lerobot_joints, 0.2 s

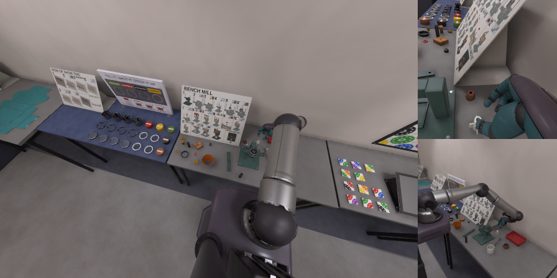R joints 7 88 -33 46 -101 -88 78, 605 -49 894, -37 26 -89, 47 88 6, 13, tips 15 27 125, 15 67 125, 6 43 74, -10 40 66, -22 39 59. Torso joints 846. Base. Camera 10 170 1716, 50 14 -85, 26 -97 0
{"j1.pos": 6.7, "j2.pos": 88.2, "j3.pos": -33.2, "j4.pos": 46.4, "j5.pos": -101.5, "j6.pos": -87.6, "j7.pos": 77.9, "grip.pos": 13, "thumb_x.pos": 15.0, "thumb_y.pos": 27.4, "thumb_z.pos": 124.6, "index_x.pos": 15.0, "index_y.pos": 67.0, "index_z.pos": 125.2, "middle_x.pos": 6.5, "middle_y.pos": 43.4, "middle_z.pos": 74.1, "ring_x.pos": -9.8, "ring_y.pos": 40.3, "ring_z.pos": 65.8, "little_x.pos": -21.6, "little_y.pos": 38.8, "little_z.pos": 59.5, "t1.pos": 845.8, "forward.pos": 0.0, "left.pos": 0.0, "turn_left.pos": 0.0}

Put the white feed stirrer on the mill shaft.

{"j1.pos": 7.7, "j2.pos": 89.8, "j3.pos": -32.5, "j4.pos": 45.8, "j5.pos": -99.2, "j6.pos": -84.5, "j7.pos": 79.2, "grip.pos": 14, "thumb_x.pos": 15.0, "thumb_y.pos": 26.7, "thumb_z.pos": 124.7, "index_x.pos": 14.7, "index_y.pos": 67.7, "index_z.pos": 125.3, "middle_x.pos": 6.4, "middle_y.pos": 43.2, "middle_z.pos": 74.0, "ring_x.pos": -9.8, "ring_y.pos": 40.4, "ring_z.pos": 65.1, "little_x.pos": -21.4, "little_y.pos": 38.8, "little_z.pos": 59.5, "t1.pos": 845.9, "forward.pos": 0.0, "left.pos": 0.0, "turn_left.pos": 0.0}
